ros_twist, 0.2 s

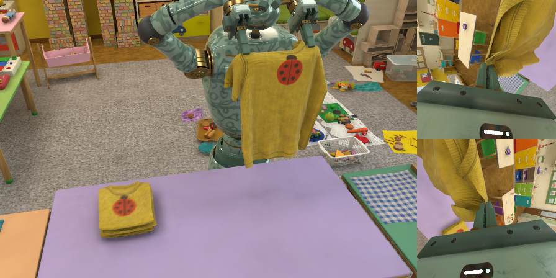R 521 -177 1294, 76 0 -65, 65 0 76, 2. L 522 23 1297, 76 0 -65, -65 -2 -76, 3. Base. Camera 1509 -517 1683, -81 19 -55, 23 97 -1

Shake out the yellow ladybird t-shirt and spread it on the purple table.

right_twist: {linear: {x: 0.065, y: -0.005, z: -0.188}, angular: {x: 0.01, y: -0.01, z: 0.03}}
right_gripper: {position: 0.000}
left_twist: {linear: {x: 0.066, y: 0.002, z: -0.185}, angular: {x: 0.00, y: 0.00, z: 0.00}}
left_gripper: {position: 0.000}
cmd_vel: {linear: {x: 0.000, y: 0.000}, angular: {z: 0.00}}
